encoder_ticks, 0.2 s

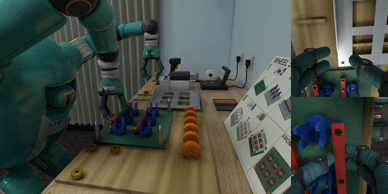R joints 145 37 -99 123 105 -62 -70, 330 34 818, 0 3 -100, -100 0 0, 10, tips 0 -14 145, 12 13 146, -12 14 146. L joints 149 107 -107 122 -73 90 36, 415 353 906, 1 0 -100, 99 -11 1, 28, tips 0 23 146, 12 -22 147, -12 -22 147. Torso joints 332. Base. Camera 594 -569 1083, -22 93 -29, 97 22 -4
3694,2473,926,3445,3238,1337,1247,10,0,-14,145,12,13,146,-12,14,146,3745,3266,827,3435,1223,3068,2460,28,0,23,146,12,-22,147,-12,-22,147,332,0,0,2048

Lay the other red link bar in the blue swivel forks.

3678,2499,926,3469,3207,1368,1251,0,0,6,135,12,-4,139,-12,-4,138,3745,3266,827,3435,1223,3069,2460,28,0,23,145,12,-22,147,-12,-22,147,332,0,0,2048
